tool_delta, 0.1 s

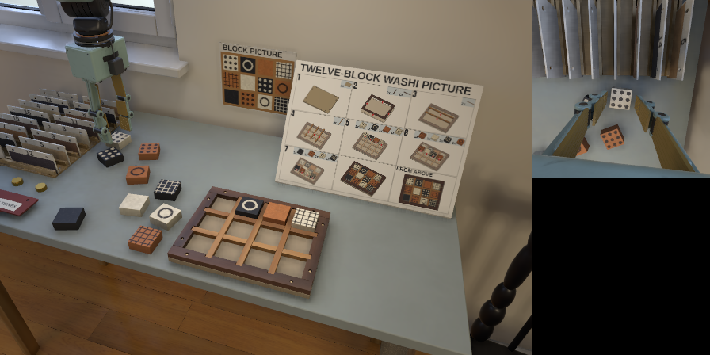R -401 564 953, 0 100 0, 41 0 91, 67. Camera 614, 2 60 80, 100 -3 0

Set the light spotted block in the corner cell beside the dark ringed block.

R500499509
